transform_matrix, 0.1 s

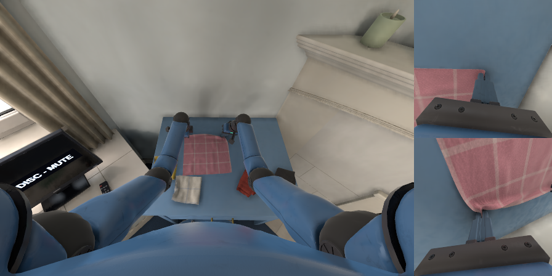R 659 -106 196, 27 34 -90, -5 94 34, 2. L 654 127 196, 26 0 -97, 97 0 26, 2. Base. Head 0 56. Camera 102 0 987, 56 0 -83, 0 -100 0
right matrix: -0.962 -0.050 0.270 0.659 0.048 0.938 0.343 -0.106 -0.270 0.343 -0.900 0.196; gripper: 0.002
left matrix: 0.001 0.966 0.257 0.654 1.000 -0.002 0.002 0.127 0.002 0.257 -0.966 0.196; gripper: 0.002
base: 0.000 0.000 0.000
head: 0.000 0.981

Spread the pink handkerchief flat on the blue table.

right matrix: -0.965 -0.045 0.258 0.661 0.045 0.943 0.331 -0.106 -0.258 0.331 -0.908 0.196; gripper: 0.000
left matrix: 0.001 0.971 0.240 0.655 1.000 -0.002 0.002 0.127 0.002 0.240 -0.971 0.196; gripper: 0.000
